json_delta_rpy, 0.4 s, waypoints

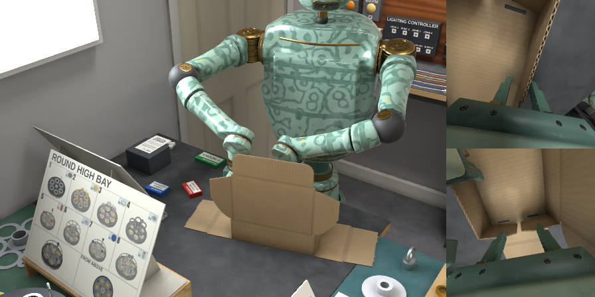R 481 -131 84, 1 -1 -100, 100 5 1, 63. L 392 -12 25, 1 0 -100, -100 -5 -1, 38. Base. Camera 1659 318 1000, -80 -34 -50, -37 93 -4

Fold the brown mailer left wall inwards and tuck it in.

{"right": {"position": {"x": 2.7, "y": -0.8, "z": -10.2}, "rotation": {"roll": 0.0, "pitch": 1.0, "yaw": 0.1}, "grip": 0.58}, "left": {"position": {"x": 6.7, "y": 32.7, "z": 75.9}, "rotation": {"roll": 0.3, "pitch": 0.2, "yaw": 15.7}}, "base": {"forward": 0.3, "left": 0.2, "turn_left": 0.0}}
